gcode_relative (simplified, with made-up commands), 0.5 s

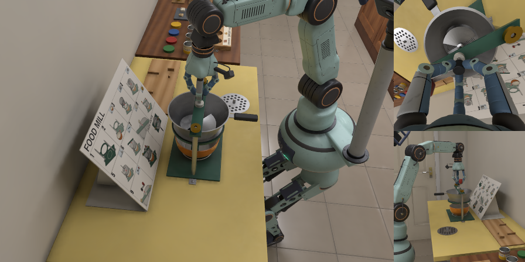R 451 69 260, -1 -5 -100, 98 18 -2, 17, tips 0 -16 146, 13 8 146, -16 9 146. Base. Camera 682 814 882, -21 -67 -71, -97 26 4

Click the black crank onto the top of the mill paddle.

G91 G1 X0.2 Y0.0 Z-11.6 A0.0 B0.0 C0.0 S14.1
